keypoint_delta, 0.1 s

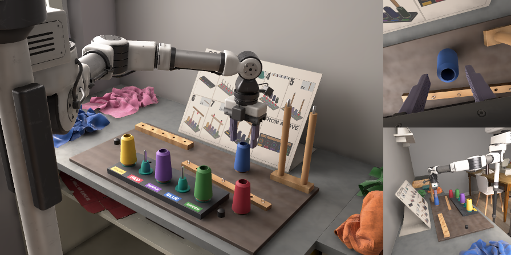R 155 575 1132, 0 100 0, 77 0 -64, 58. Base. Camera 687, 0 43 90, 100 -1 0

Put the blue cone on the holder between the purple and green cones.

R500527500 B500500500
